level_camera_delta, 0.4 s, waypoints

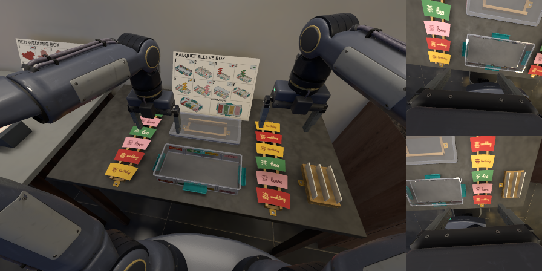R 221 347 339, 0 100 0, 99 0 -13, 110. L -135 391 373, 0 100 0, 99 0 -13, 110. Base. Camera 655, 0 76 65, 100 0 0

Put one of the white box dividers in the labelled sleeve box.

R500500500500500500500 L500500500500500500500 B545578475
